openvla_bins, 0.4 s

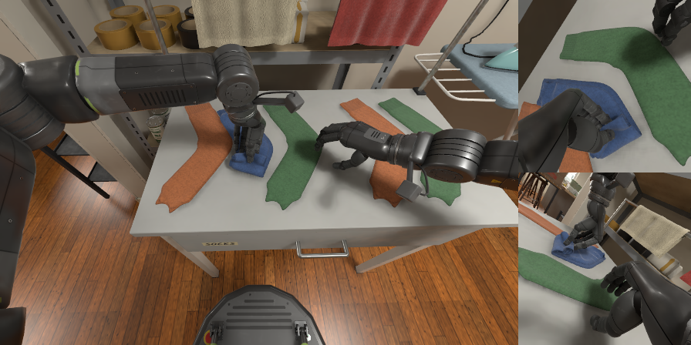R 171 -42 501, -35 27 90, -68 -73 -4, 47, tips 15 16 125, 21 78 125, 4 78 125, -12 78 122, -28 80 110. L -19 -43 518, -11 83 55, -27 51 -82, 0, tips 16 -37 125, 22 -53 126, 1 -51 126, -13 -47 122, -28 -49 110. Base. Head 0 46. Camera 1252, 0 -57 -82

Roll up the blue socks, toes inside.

128 128 128 128 128 128 126 128 128 128 128 128 128 128 128 128 128 128 128 128 128 128 130 126 127 146 133 124 0 126 146 137 129 113 134 127 117 131 127 119 129 127 118 129 128 128 128 128 128
